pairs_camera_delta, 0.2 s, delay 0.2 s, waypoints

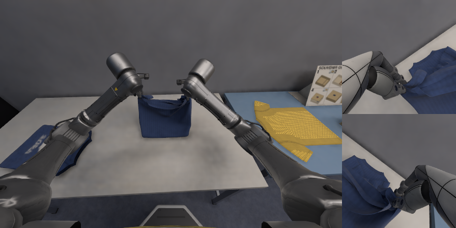R 94 -96 672, 0 69 72, -7 -72 69, 0, tips 17 42 135, 26 54 136, 5 55 137, -11 52 132. L -171 -107 649, 0 69 72, 7 72 -69, 0, tips 17 -41 135, 26 -54 136, 8 -51 135, -11 -51 131. Base. Head 0 46. Camera 645, 0 -69 -72

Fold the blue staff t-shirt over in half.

R: position x=+0 y=+0 z=-1 thumb thumb_x=+6 thumb_y=+42 thumb_z=-22 index index_x=-7 index_y=-23 index_z=-12 middle middle_x=+0 middle_y=-16 middle_z=-9 ring ring_x=+0 ring_y=+0 ring_z=+0 | L: position x=+0 y=+0 z=-1 rotation rx=+0.0 ry=-0.1 rz=+0.0 thumb thumb_x=+5 thumb_y=-43 thumb_z=-23 index index_x=-7 index_y=+24 index_z=-12 middle middle_x=-2 middle_y=+10 middle_z=-7 ring ring_x=+0 ring_y=-1 ring_z=+0 | base forward=+0 left=+0 turn_left=+0.0 | head pan=+0.7 tilt=+0.1
